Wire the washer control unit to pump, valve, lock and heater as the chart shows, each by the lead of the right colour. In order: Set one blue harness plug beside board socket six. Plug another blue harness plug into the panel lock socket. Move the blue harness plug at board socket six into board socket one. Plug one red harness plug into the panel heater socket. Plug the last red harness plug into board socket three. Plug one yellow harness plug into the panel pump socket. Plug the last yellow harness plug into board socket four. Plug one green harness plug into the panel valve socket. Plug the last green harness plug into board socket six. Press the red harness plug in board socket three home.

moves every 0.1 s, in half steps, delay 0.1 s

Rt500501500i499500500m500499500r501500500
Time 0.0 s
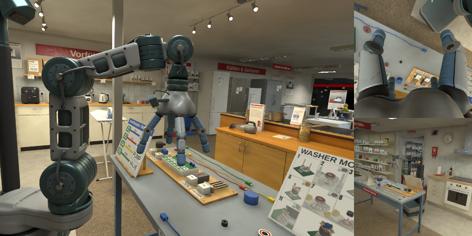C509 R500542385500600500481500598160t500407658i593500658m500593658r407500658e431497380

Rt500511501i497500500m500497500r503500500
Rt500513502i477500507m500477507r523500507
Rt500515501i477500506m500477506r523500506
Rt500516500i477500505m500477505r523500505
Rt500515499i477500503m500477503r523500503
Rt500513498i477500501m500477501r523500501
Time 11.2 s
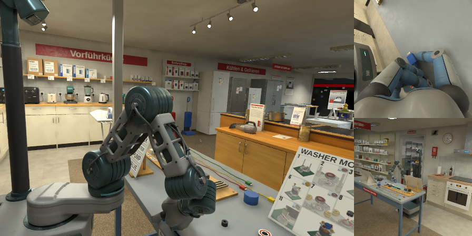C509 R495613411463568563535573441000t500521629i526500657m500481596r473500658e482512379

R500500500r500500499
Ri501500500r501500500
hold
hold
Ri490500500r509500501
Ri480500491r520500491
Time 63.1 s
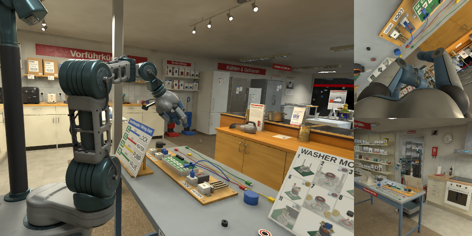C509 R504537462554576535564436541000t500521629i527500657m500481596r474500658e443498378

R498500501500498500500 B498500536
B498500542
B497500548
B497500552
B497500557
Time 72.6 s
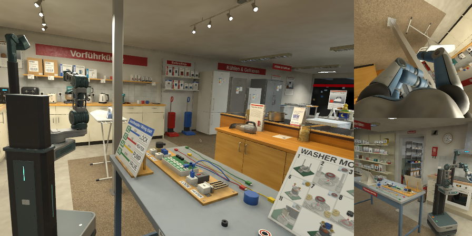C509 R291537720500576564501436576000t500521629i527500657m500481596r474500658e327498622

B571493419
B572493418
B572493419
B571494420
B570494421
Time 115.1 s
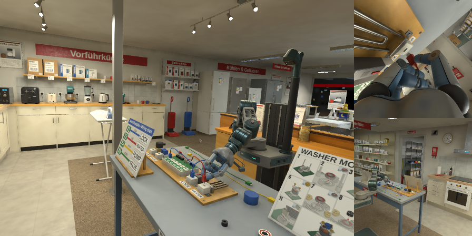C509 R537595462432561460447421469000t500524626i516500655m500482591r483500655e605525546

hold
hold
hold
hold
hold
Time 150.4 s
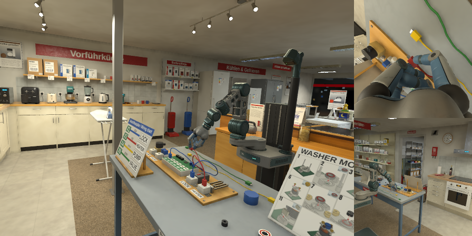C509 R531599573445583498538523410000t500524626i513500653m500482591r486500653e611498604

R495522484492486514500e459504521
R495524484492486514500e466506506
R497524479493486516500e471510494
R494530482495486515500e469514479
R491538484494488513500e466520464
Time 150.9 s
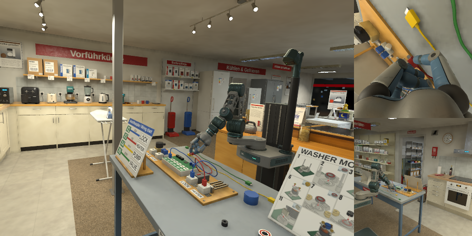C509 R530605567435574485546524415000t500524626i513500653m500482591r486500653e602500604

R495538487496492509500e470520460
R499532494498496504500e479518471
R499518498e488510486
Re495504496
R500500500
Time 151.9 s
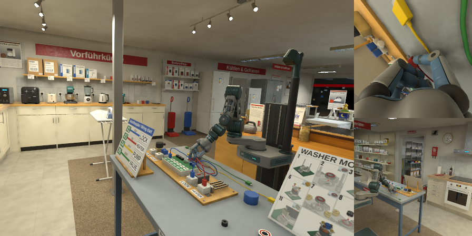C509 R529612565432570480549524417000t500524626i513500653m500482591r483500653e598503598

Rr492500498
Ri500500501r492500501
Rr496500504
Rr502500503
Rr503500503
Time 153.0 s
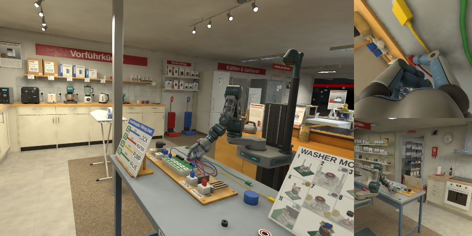C509 R529612565432571480550524417000t500524626i513500654m500482591r473500657e598503599

R491496496535488468500
R493494495542486462500
R492496491546484460500
R493498492546484460500
R494498497539488464500
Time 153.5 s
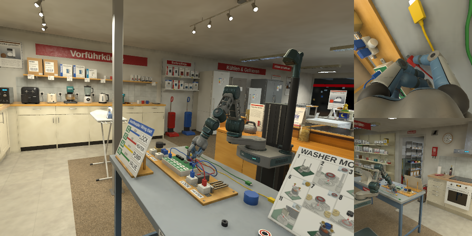C509 R527612564458591502568533434000t500524626i513500654m500482591r473500657e592505597

R496498498531490470500
R499500498520494482500
hold
hold
hold
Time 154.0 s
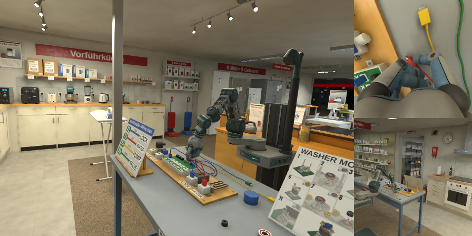C509 R527612564475595518577531445000t500524626i513500654m500482591r473500657e588508589

hold
Ri482500489r509500501
Ri482500488r520500491
Ri482500488r520500491
Ri483500486r520500490
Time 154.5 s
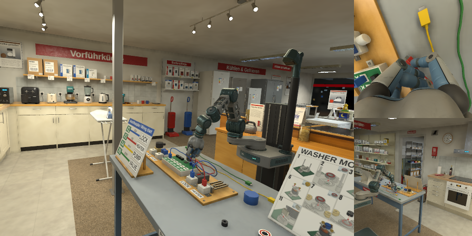C509 R527612564475595518577531444000t500524626i504500648m500482591r477500658e588508590

hold
Ri484500487
hold
Ri485500488
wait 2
R511490498501508502500
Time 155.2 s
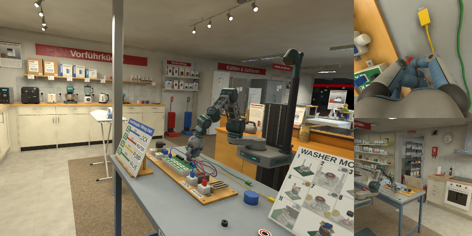C509 R527612564475595518577531444000t500524626i503500648m500482591r477500658e588508590

R522482499501516502500
R536486495500522500500
R544498496500528500500
R536510495500526500500
R526516497500520500500
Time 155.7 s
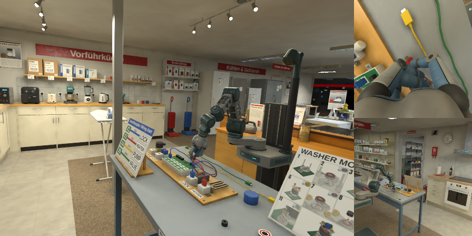C509 R536610563478595523565532431000t500524626i503500648m500482591r477500658e592506588

R512514500
R503506501501504497500
hold
R500500500500500500500
hold
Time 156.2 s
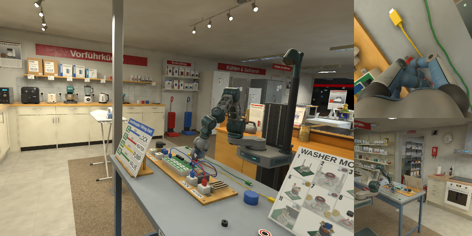C509 R537612563480595524561531428000t500524626i503500648m500482591r477500658e591507587

hold
Ri499500499r506500497
Ri500500501r491500498
Ri499500500
Ri499500499r491500498
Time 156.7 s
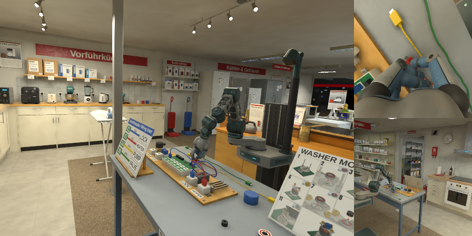C509 R537612564479595524561531428000t500524626i504500648m500482591r471500656e591507587

Rr488500500
Rr491500501
Rr495500502
hold
hold
R495500496
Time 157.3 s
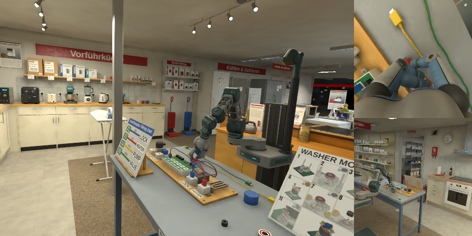C509 R537612563479595524561531428000t500524626i503500647m500482591r461500658e591507587

R492500493
R491502492
R491502492
R490502490
R488502491
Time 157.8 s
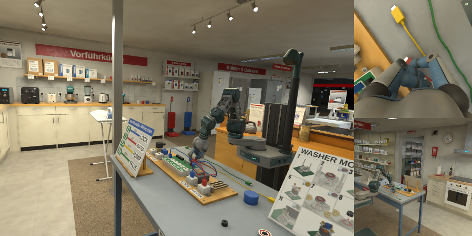C509 R535612562479595524561531428000t500524626i502500646m500482591r461500658e590508585

R489502493
R492502493i501500501
hold
hold
hold
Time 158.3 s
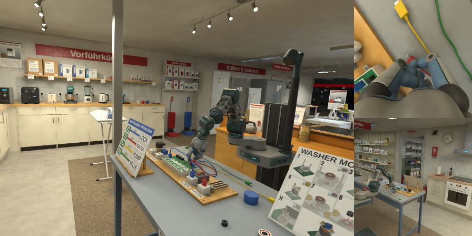C509 R533612560479595524561531428000t500524626i502500646m500482591r461500658e589509583

hold
R500492500
R503484498502500503500
R510478490510496510500
R520480482519492517500
R525486476525490523500
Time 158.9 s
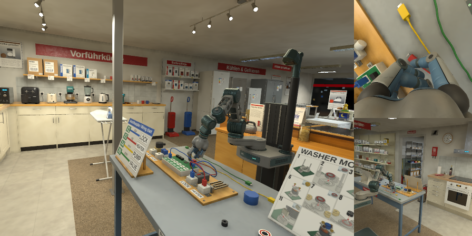C509 R535608558473592529561540431000t500524626i503500647m500482591r461500658e592508580

R525492476529490527500
R523494480526490524500
R520496482520492519500
R511496491
hold
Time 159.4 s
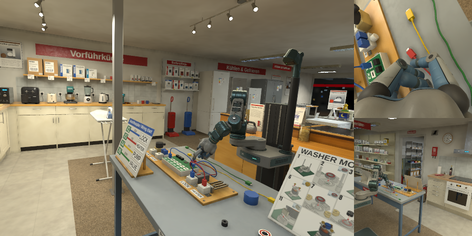C509 R539606554456579542557561445000t500524626i503500647m500482591r461500658e599511566

hold
hold
hold
Ri519500509r494500499
Ri515500507
Ri515500506r494500500
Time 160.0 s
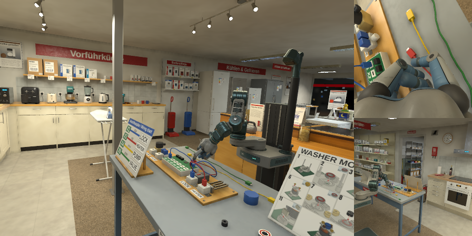C509 R539606554456579543557561445000t500524626i514500653m500482591r458500657e599511566

Ri514500503r497500500
Ri514500502
Ri514500502
Ri515500502
Ri515500501
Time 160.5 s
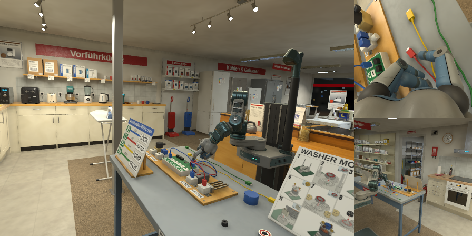C509 R539606554456579542557561445000t500524626i533500657m500482591r455500657e599511566

Ri512500501
hold
hold
Ri489500500r511500500
Ri489500501r511500501
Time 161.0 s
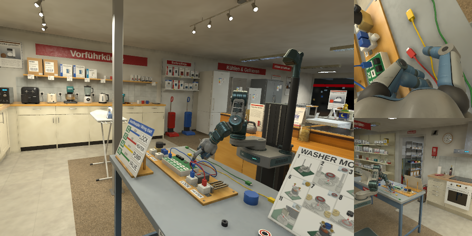C509 R539606554456579542557561445000t500524626i543500658m500482591r456500657e599511566

Ri489500501r511500501
Ri489500500r512500500
hold
Ri494500499
hold
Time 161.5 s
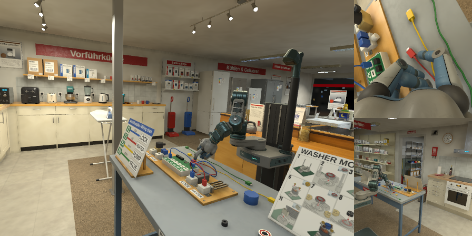C509 R539606554456579542557561445000t500524626i527500658m500482591r473500658e599511566

hold
hold
R491516512501496502500
R482530522501490502500
R479534524500488500500
R482526517500490500500
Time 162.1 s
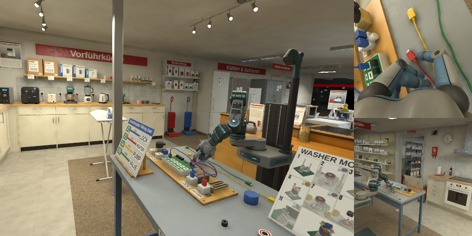C509 R536611557453579541559562448000t500524626i527500658m500482591r473500658e597512567

R489514509500494500500
hold
hold
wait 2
Ri491500500r509500500
Ri480500491r520500491
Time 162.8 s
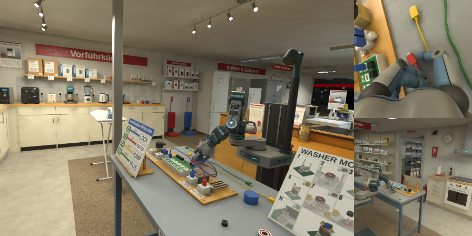C509 R535613558452579539561562450000t500524626i526500658m500482591r474500658e597513568

Ri480500491r520500491
Ri481500489r519500489
Ri481500489r519500489
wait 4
R500492500
R497482499
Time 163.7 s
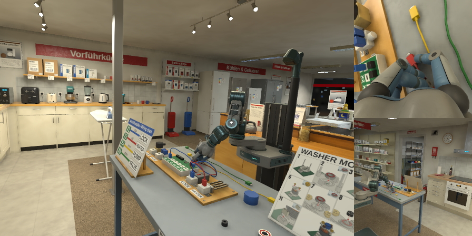C509 R535612558452579539561562450000t500524626i517500655m500482591r483500655e597512568

R496472498491506501500
R495464496482514501500
R494456497471524503500
R491450496463532503500
R491444496455538503500
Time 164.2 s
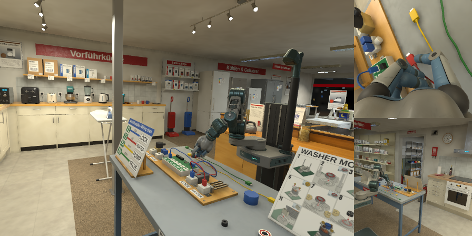C509 R534603557456584531550552431000t500524626i517500655m500482591r483500655e598507578

R489438493454538504500
R484432488454538504500
R477430481454538504500
R469434474453540502500e499492549
R460440467453540502500e492496537
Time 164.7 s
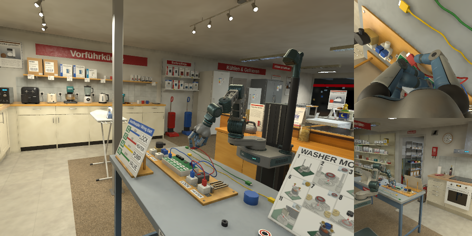C509 R529586552460591508519517403000t500524626i517500655m500482591r483500655e600501594

R455448462454538504500e488500523
R451454455454538504500
R448460454454538504500
R447464452452538505500
R446472450452538505500
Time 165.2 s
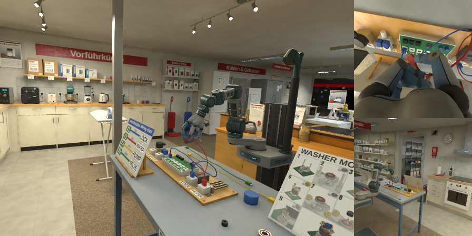C509 R516574541456588486484476404000t500524626i517500655m500482591r483500655e596502597

R446484450452538505500
R455514459452538505500
R467544471452538505500
R484562484452538505500
R496566493452538505500
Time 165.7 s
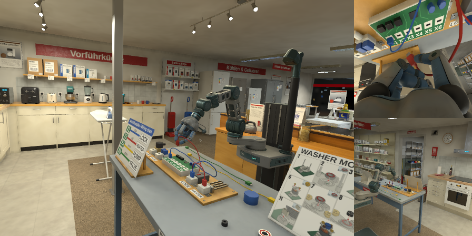C509 R505579531444576468456440433000t500524626i517500655m500482591r483500655e592504597

R502562499455536505500
R503556501461532504500
R503548501471524503500
R503540501480516502500
R503532501489508502500
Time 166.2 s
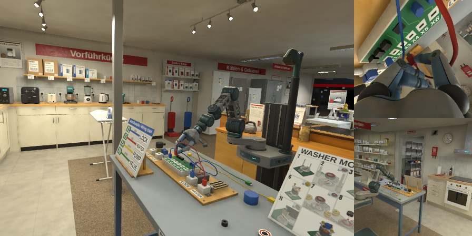C509 R505591530433563462446423467000t500524626i517500655m500482591r483500655e590506594

R501524502
hold
R501504502
hold
hold
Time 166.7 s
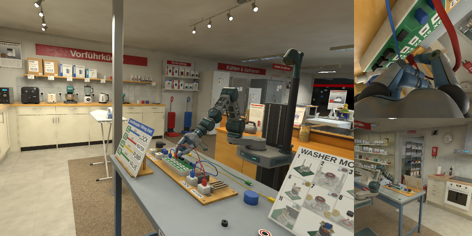C509 R505595531432563462446422469000t500524626i517500655m500482591r483500655e589507592

hold
hold
hold
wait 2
R498508501502500499500
R498514501502498496500
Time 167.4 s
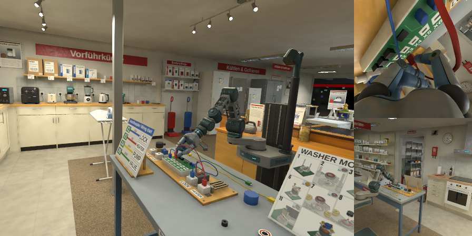C509 R505595531432563462446422469000t500524626i517500655m500482591r483500655e589507592

R500514500
R500510500
R502510499
R500512500
R500512500
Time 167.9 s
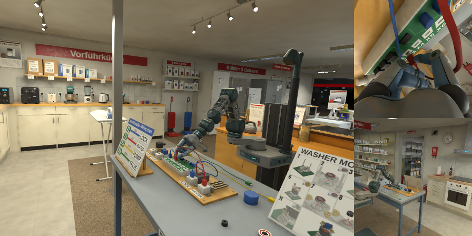C509 R505598531433564462445423468000t500524626i517500655m500482591r483500655e588508591

R498512501
hold
hold
R500508500
hold
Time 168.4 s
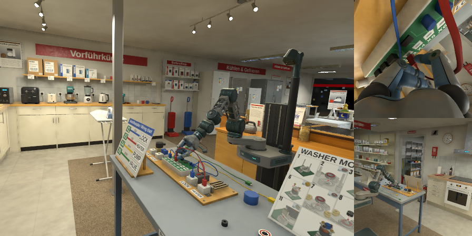C509 R505599531433564462445423468000t500524626i517500655m500482591r484500655e587508591

hold
R499510498
R497512499
R498516501
R498518501
R497518499
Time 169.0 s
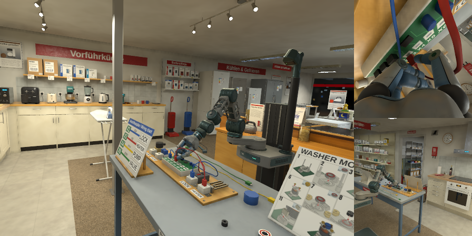C509 R505599531433563461445423468000t500524626i517500655m500482591r484500655e587509591

R497520499502500499500
hold
R500518500
hold
hold
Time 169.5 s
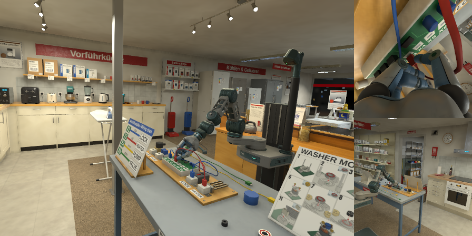C509 R505600531433563461446422468000t500524626i516500654m500482591r484500655e587509590

R497518499
R497520499
R497522499
hold
hold
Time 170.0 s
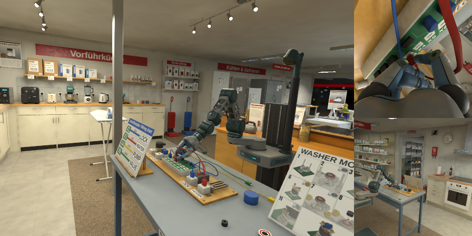C509 R505600531433563461446422468000t500524626i516500654m500482591r484500654e586509590

R497516499
R497516499
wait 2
R500506500
R500498500
R500498500
